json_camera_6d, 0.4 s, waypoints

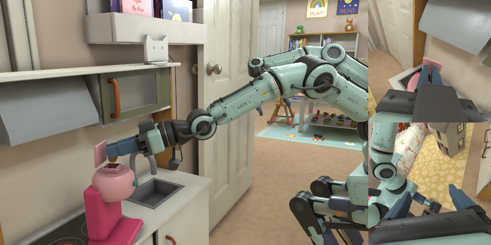R 339 -57 1085, 16 78 -60, -94 30 14, 94. L -172 67 692, -96 28 -5, -12 -23 96, 11. Camera 464, -2 -97 -24
{"right": {"position": [0.339, -0.057, 1.085], "rotation": [-0.289, -0.547, -0.786, -0.944, 0.299, 0.139], "gripper": 0.094}, "left": {"position": [-0.172, 0.067, 0.692], "rotation": [-0.262, -0.930, -0.258, -0.122, -0.233, 0.965], "gripper": 0.011}}

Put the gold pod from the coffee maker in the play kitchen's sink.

{"right": {"position": [0.339, -0.057, 1.085], "rotation": [-0.293, -0.546, -0.785, -0.942, 0.304, 0.140], "gripper": 0.094}, "left": {"position": [-0.112, 0.063, 0.715], "rotation": [-0.261, -0.930, -0.260, -0.128, -0.233, 0.964], "gripper": 0.009}}
